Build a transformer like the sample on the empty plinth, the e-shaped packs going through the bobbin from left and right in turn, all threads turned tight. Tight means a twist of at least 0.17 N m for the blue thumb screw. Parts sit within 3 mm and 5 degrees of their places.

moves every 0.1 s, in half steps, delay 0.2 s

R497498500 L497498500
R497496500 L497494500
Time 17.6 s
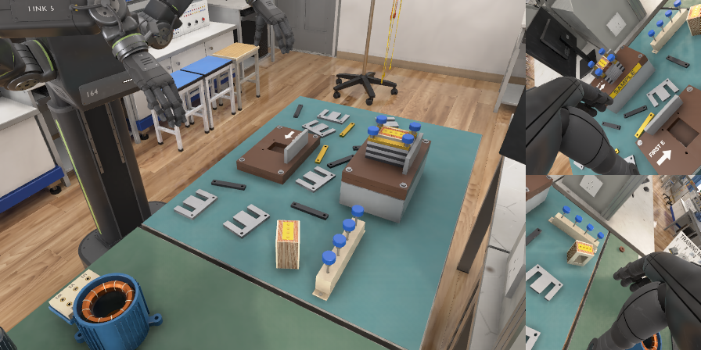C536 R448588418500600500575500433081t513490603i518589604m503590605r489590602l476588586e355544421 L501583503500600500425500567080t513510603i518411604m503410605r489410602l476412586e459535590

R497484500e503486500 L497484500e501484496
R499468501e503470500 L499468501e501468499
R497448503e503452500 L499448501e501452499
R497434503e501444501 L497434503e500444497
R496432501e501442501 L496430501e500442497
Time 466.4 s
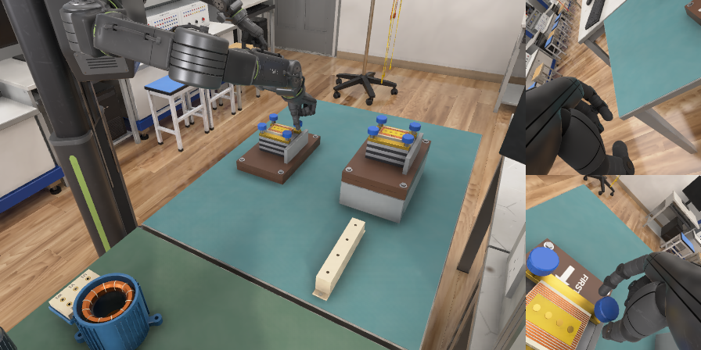C536 R520632487500600500556500583011t499523605i527554605m505538559r492534553l482534547e468560410 L488615589500600500404500528016t514480590i514441592m505464562r492466555l482467550e403555635

Rt514517496i490483493
Rt516511498i492487495
Ri491487494
Rt515512496
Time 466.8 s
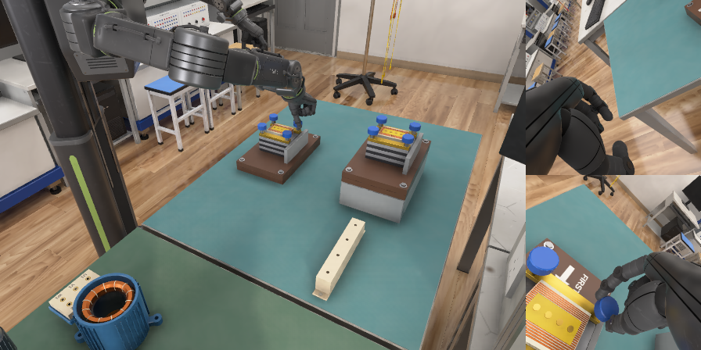C536 R520632486500600500556500583001t501529604i526548605m505538559r492534553l482534547e468560410 L488615588500600500404500528016t514480590i514441592m505464562r492466555l482467550e403555635

Rt514514495i492485493
Rt514516494i494484493
Rt513518493i495484492
hold
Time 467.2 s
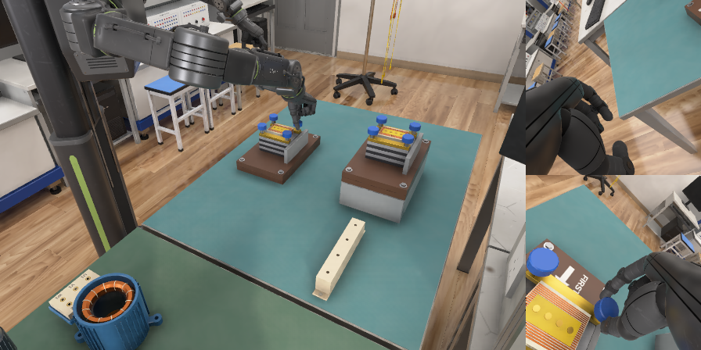C536 R520632487500600500556500583008t506524605i520552606m505538559r492534553l482534547e468559410 L488615589500600500404500528016t514480590i514441592m505464562r492466555l482467550e403555635

Rt510520492
Ri500481493
Rt502499500i497502500
Rt501495500i498505500
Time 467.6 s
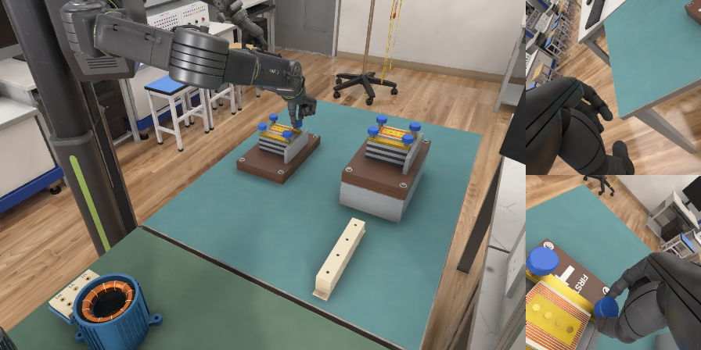C536 R520632487500600500556500583010t512523605i515554605m505538559r492534553l482534547e468560410 L488615589500600500404500528016t514480590i514441592m505464562r492466555l482467550e403555635

Rt499496500
Rt494497500i505502500
Rt488501500i511498500
Rt485506500i514494500
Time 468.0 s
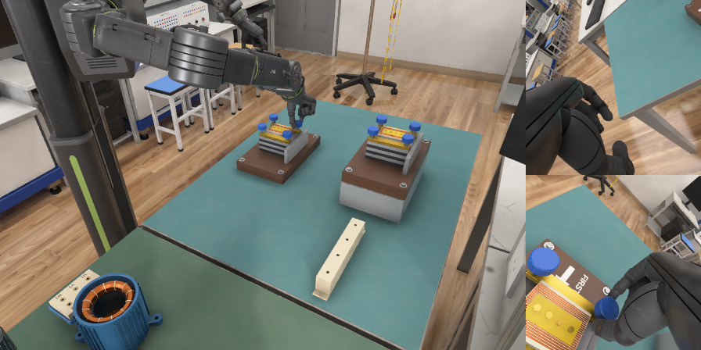C536 R520632487500600500556500583016t514519604i513559605m505538559r492534553l482534547e468559410 L488614589500600500404500528016t514480590i514441592m505464562r492466555l482467550e403555635

Rt489508500i510493500
Rt498510500i502491499
Rt509514498i494486496
Rt514517497i490483494
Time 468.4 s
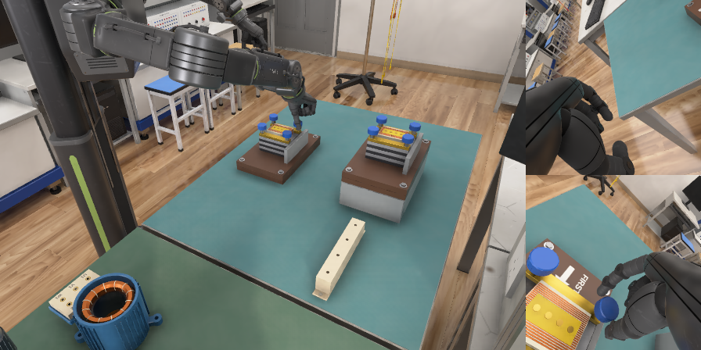C536 R520632487500600500556500583009t498524605i528553605m505538559r492534553l482534547e468559410 L488615589500600500404500528016t514480590i514441592m505464562r492466555l482467550e403555635

Rt516510498i493487495
Rt515510498i493487495
R499500499t514511497
Rt513513495i493486493
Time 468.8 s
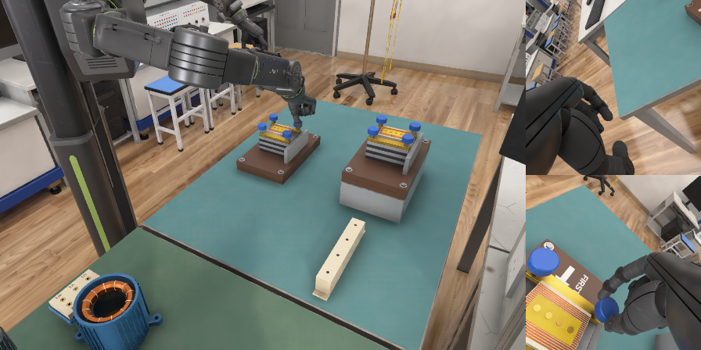C536 R520632487501600500556500583003t503528605i524550605m505538559r492534553l482534547e468559410 L488615589500600500404500528016t514480590i514441592m505464562r492466555l482467550e403555635

Rt513515494
Rt512517493i494484492
Rt512518493
Rt511520493
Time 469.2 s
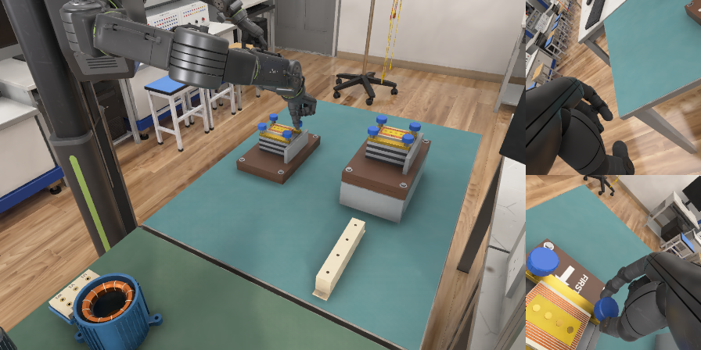C536 R520632487500600500556500583008t507524605i521552605m505538559r492534553l482534547e468560410 L488615589500600500404500528016t514480590i514441592m505464562r492466555l482467550e403555635

Ri500481493
Rt501500500i499501500
Rt499497499i499504500
Rt499495499i500505500
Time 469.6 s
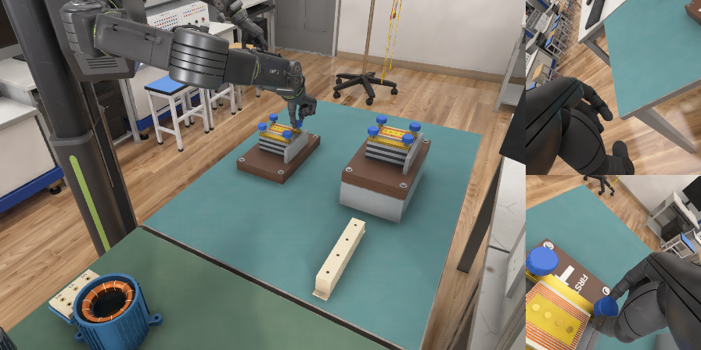C536 R520632487500600500556500583010t515523605i513554605m505538558r492534553l482534547e468560410 L488615589500600500404500528016t514480590i514441592m505464562r492466555l482467550e403555635

Rt496497500i503503500
Rt490499500i509500500
Rt486504500i514495500
Rt486507500i512493500
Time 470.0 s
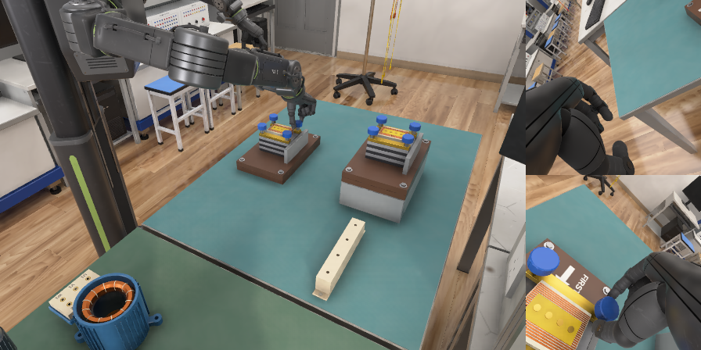C536 R520632487500600500556500583017t512519604i514559605m505538559r492534553l482534547e468560410 L488615589500600500404500528016t514480590i514441592m505464562r492466555l482467550e403555635

Rt494509500i506492499
Rt505513499i497488497
Rt513517498i491484495
Rt514516497i491484494
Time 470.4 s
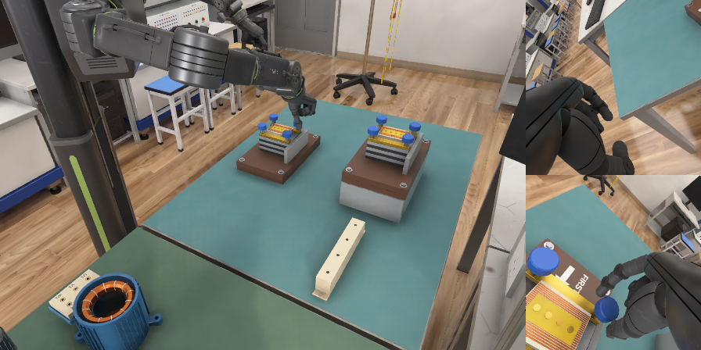C536 R520632487500600500556500583006t498526604i527551605m505538558r492534553l482534547e468560410 L488615589500600500404500528016t514480590i514441592m505464562r492466555l482467550e403555635

Rt515511498i492487495
Rt516511497
Rt515513496i492486493
Rt515515495i494485493
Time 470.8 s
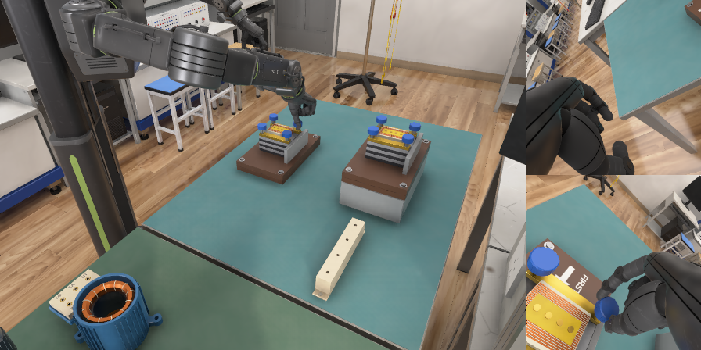C536 R520632487500600500556500583004t502527605i524550605m505538558r492534553l482534547e468560410 L488615589500600500404500528016t514480590i514441592m505464562r492466555l482467550e403555635

Rt513517494
Rt512519493i495484493
Ri495483492
Rt511520492
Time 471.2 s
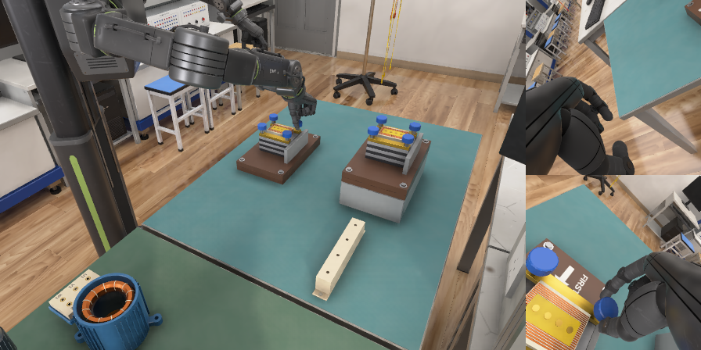C536 R520632487500600500556500583008t508524605i521552605m505538559r492534553l482534547e469560410 L488615589500600500404500528016t514480590i514441592m505464562r492466555l482467550e403555635

Ri500481493
Rt502498499i497503500
Rt501495500i497505500
Rt499496500i499505500
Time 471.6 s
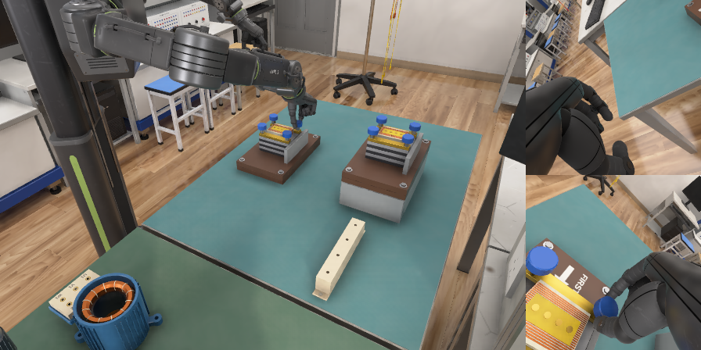C536 R520632487500600500556500583011t514523604i515554605m505538558r492534553l482534547e468560410 L488615589500600500404500528016t514480590i514441592m505464562r492466555l482467550e403555635

Rt493498500i506502500
Rt487502500i512498500
Rt485506500i514493500
Rt490508500i508492500
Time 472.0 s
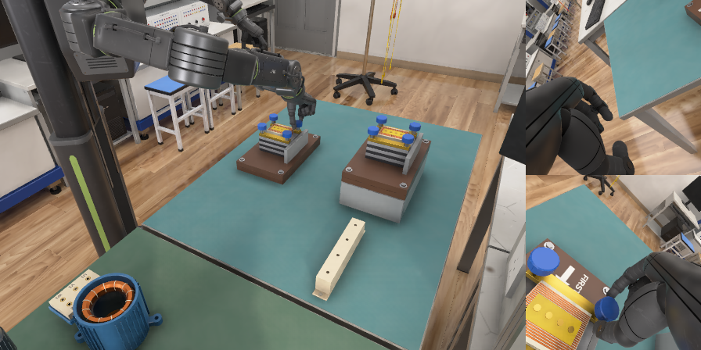C536 R520632487500600500556500583017t510519604i517559605m505538559r492534553l482534547e468560410 L488614589500600500404500528016t514480590i514441592m505464562r492466555l482467550e403555635

Rt500511499i500490498
Rt510515498i493485495
Rt515517497i491483494
Rt516511498i493487495
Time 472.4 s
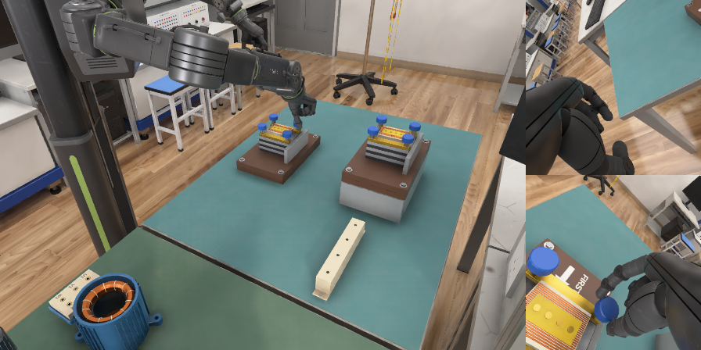C536 R520632487500600500556500583003t500528604i526550605m505538558r492534553l482534547e468560410 L488615589500600500404500528016t514480590i514441592m505464562r492466555l482467550e403555635

Ri492487495
Rt515512497i492486494
Rt515513496i492486493
Rt515515494
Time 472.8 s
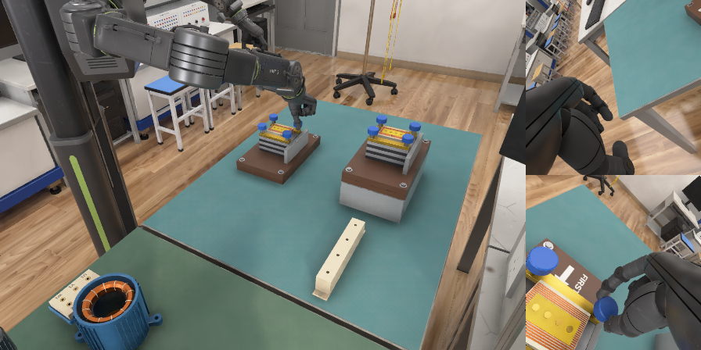C536 R520632487500600500556500583004t503527605i525550605m505538559r492534553l482534547e468560410 L488615589500600500404500528016t514480590i514441592m505464562r492466555l482467550e403555635

Rt515517493i493485492
hold
Rt512519493
Ri497482493
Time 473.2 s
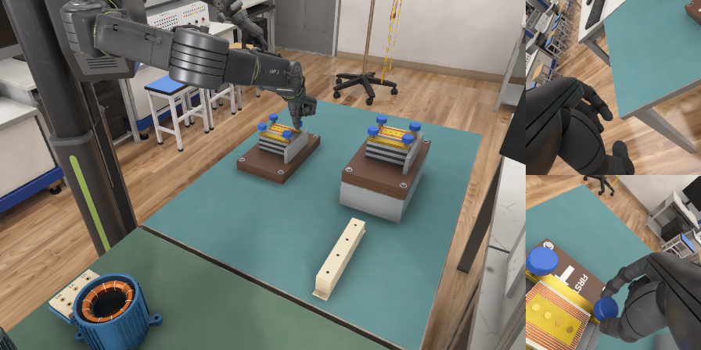C536 R520632487500600500556500583009t508524604i520553605m505538559r492534553l482534547e468560410 L488615589500600500404500528016t514480590i514441592m505464562r492466555l482467550e403555635

Rt504499500i495502500
Rt503496500i496504500
Rt501496500i500504500
Rt496497500i504503500
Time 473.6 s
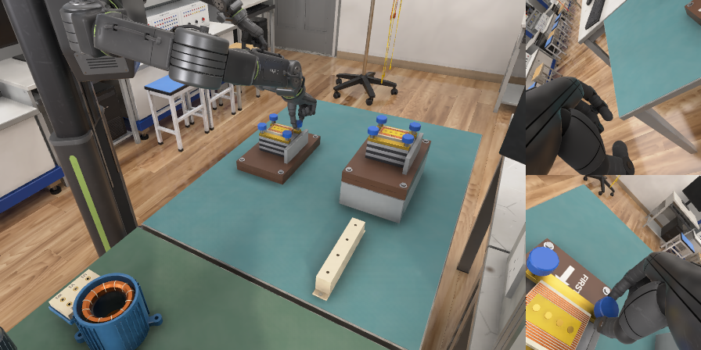C536 R520632487500600500556500583012t513522605i513556605m505538559r492534553l482534547e468560410 L488615589500600500404500528016t514480590i514441592m505464562r492466555l482467550e403555635

R499500499t490500500i510499500
Rt486505500i514495500
Rt487507500i511493500
Rt496509499i504492499
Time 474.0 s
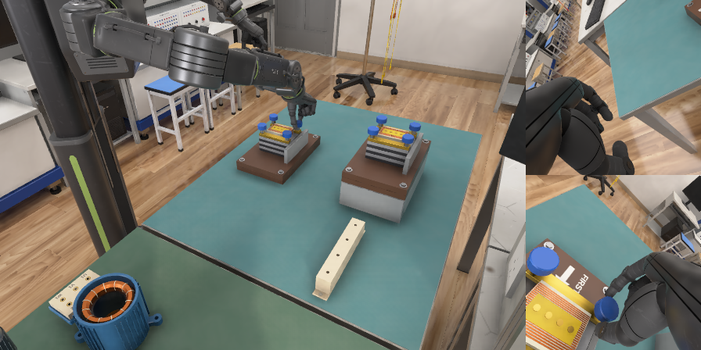C536 R520632487500600500556500583016t507519605i520558605m505538558r492534553l482534547e468560410 L488615589500600500404500528016t514480590i514441592m505464562r492466555l482467550e403555635

Rt507514498i496487497
Rt514517497i491483494
Rt516511498
hold
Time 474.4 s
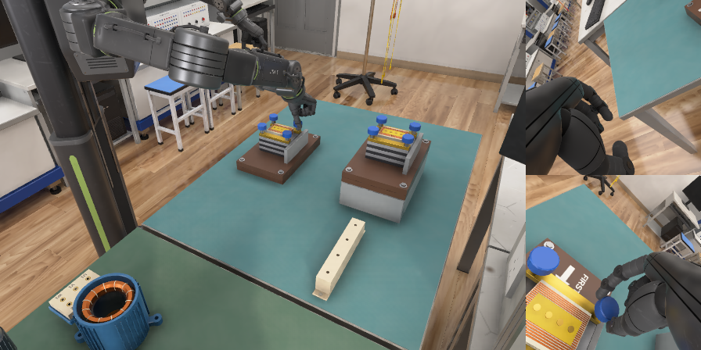C536 R520633487500600500556500583002t501529604i526549605m505538558r492534553l482534547e468560410 L488615589500600500404500528016t514480590i514441592m505464562r492466555l482467550e403555635

Rt515512497i492487494
Rt514513496i491486493
Rt514515495
Rt514517494
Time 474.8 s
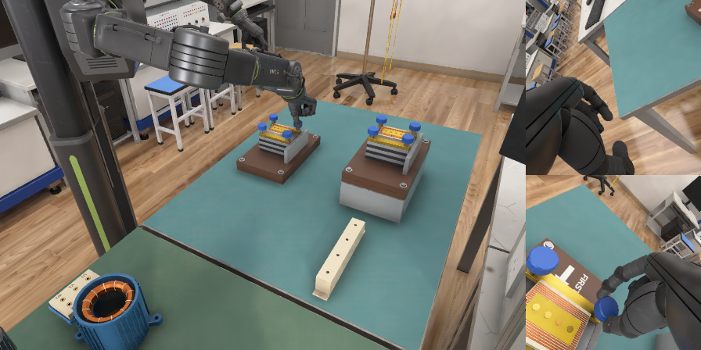C536 R520632487500600500556500583005t504526605i524550605m505538559r492534553l482534547e468560410 L488615589500600500404500528016t514480590i514441592m505464562r492466555l482467550e403555635

Rt512519493
hold
Rt510520492i498482492
Rt504500499i494501499
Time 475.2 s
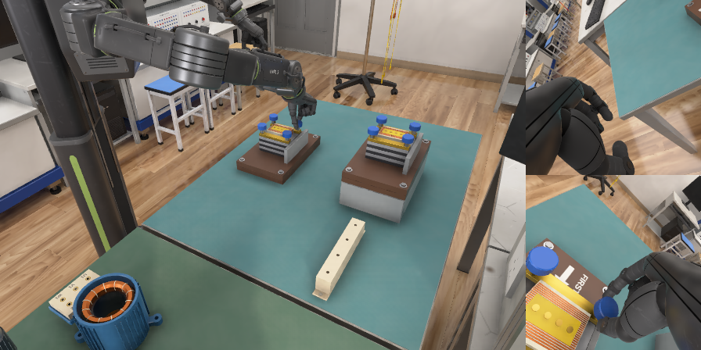C536 R520633487500600500556500583010t510523605i518554605m505538559r492534553l482534547e469560410 L488615589500600500404500528016t514480590i514441592m505464562r492466555l482467550e403555635

Rt503497500i495503500
Rt502495500i497505500
Rt499497500i502503500
Rt493499500i508501500
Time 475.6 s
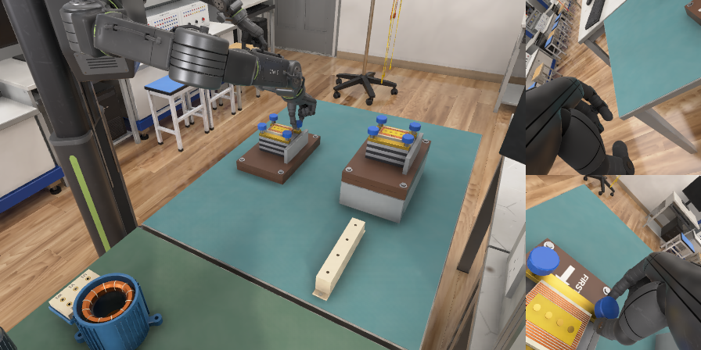C536 R520633487500600500556500583014t513521604i513557605m505538559r492534553l482534547e468560410 L488615589500600500404500528016t514480590i514441592m505464562r492466555l482467550e403555635

Rt487503500i513496500
Rt486507500i513493500
Rt492508500i507492500
Rt502512499i499489498
